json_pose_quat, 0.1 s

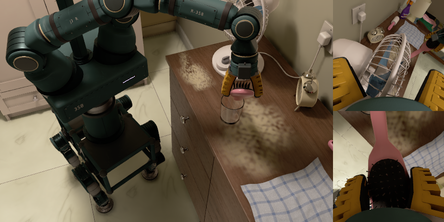R 602 218 247, 24 -14 -96, 73 68 8, 60. L 304 495 390, 84 -5 -54, 9 -97 23, 87. Camera 972 -323 926, -51 38 -77, 62 78 -3
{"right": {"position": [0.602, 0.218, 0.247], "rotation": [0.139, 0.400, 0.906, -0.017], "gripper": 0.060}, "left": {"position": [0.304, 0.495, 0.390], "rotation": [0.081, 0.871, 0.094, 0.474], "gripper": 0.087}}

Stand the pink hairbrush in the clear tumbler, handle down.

{"right": {"position": [0.596, 0.218, 0.249], "rotation": [0.148, 0.378, 0.913, -0.030], "gripper": 0.041}}
